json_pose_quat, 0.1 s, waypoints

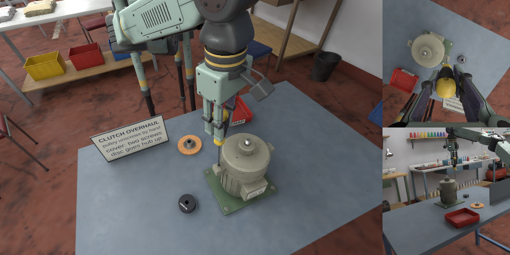R 824 3 328, 0 0 -100, 43 -90 0, 31. Base. Camera 1074 -124 628, -66 16 -74, 32 95 -8
{"arm": {"position": [0.824, 0.003, 0.328], "rotation": [0.000, -0.975, -0.222, 0.001], "gripper": 0.031}, "base": [0.000, 0.000, 0.000]}

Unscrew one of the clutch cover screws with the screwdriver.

{"arm": {"position": [0.825, 0.003, 0.325], "rotation": [-0.004, -0.889, -0.458, 0.000], "gripper": 0.022}}
